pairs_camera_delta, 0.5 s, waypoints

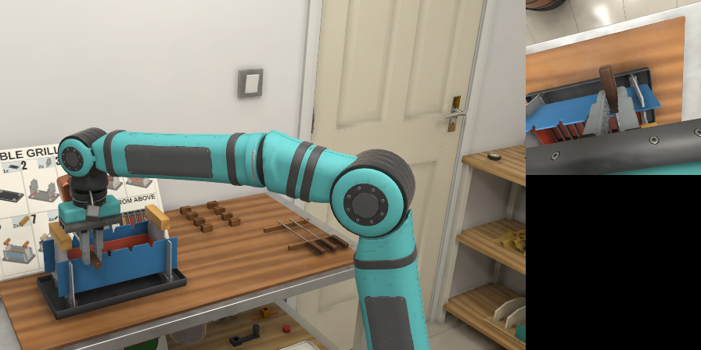R -348 167 1215, -6 94 35, -84 14 -53, 13. Camera 742, 6 -94 -35

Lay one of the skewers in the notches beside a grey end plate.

position x=+1 y=+4 z=+2 rotation rx=-0.2 ry=+0.4 rz=+0.0 grip=-13
